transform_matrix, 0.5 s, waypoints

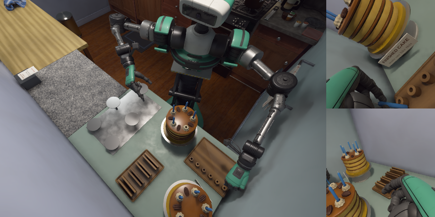R 406 -193 277, 8 75 -65, 100 -8 3, 60, tips 15 -5 124, 15 98 125, 6 44 74, -10 40 66, -22 39 60. L 692 315 96, 21 25 -94, -87 48 -7, 0, tips 15 -37 124, 17 -55 125, 7 -44 66, -9 -40 58, -21 -40 53. Base. Camera 824 11 887, -48 -13 -87, -28 96 1
right matrix: 0.026 0.997 0.079 0.406 0.652 -0.077 0.754 -0.193 0.758 0.031 -0.652 0.277; gripper: 0.060; thumb: 0.015 -0.005 0.124; index: 0.015 0.098 0.125; middle: 0.006 0.044 0.074; ring: -0.010 0.040 0.066; little: -0.022 0.039 0.060
left matrix: -0.439 -0.872 0.215 0.692 -0.840 0.484 0.248 0.315 -0.320 -0.071 -0.945 0.096; gripper: 0.000; thumb: 0.015 -0.037 0.124; index: 0.017 -0.055 0.125; middle: 0.007 -0.044 0.066; ring: -0.009 -0.040 0.058; little: -0.021 -0.040 0.053
base: 0.000 0.000 0.000

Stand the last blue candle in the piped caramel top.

right matrix: 0.026 0.997 0.079 0.406 0.652 -0.077 0.754 -0.193 0.758 0.032 -0.652 0.277; thumb: 0.015 -0.004 0.124; middle: 0.006 0.044 0.073; ring: -0.010 0.040 0.065
left matrix: -0.461 -0.861 0.216 0.668 -0.829 0.504 0.240 0.278 -0.316 -0.069 -0.946 0.165; thumb: 0.017 -0.049 0.120; index: 0.018 -0.044 0.121; middle: 0.007 -0.045 0.063; ring: -0.010 -0.043 0.056; little: -0.021 -0.041 0.051
